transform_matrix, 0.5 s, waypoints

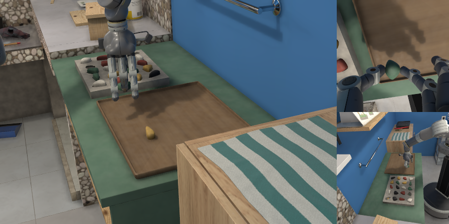R 445 -255 94, 0 -1 -100, -83 -56 0, 32, tips 0 -29 175, 30 95 176, 0 26 178, -30 94 177. Base. Camera -622 -1006 628, 78 44 -45, 46 -88 -5
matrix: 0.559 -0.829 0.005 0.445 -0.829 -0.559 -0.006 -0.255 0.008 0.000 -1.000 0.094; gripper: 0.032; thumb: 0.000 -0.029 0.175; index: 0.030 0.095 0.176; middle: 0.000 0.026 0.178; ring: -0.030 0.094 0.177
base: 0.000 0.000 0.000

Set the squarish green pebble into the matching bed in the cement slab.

matrix: 0.971 -0.238 0.009 0.532 -0.238 -0.971 0.006 -0.131 0.007 -0.008 -1.000 0.094; gripper: 0.017; thumb: 0.000 -0.022 0.173; index: 0.030 0.095 0.177; middle: 0.000 0.016 0.174
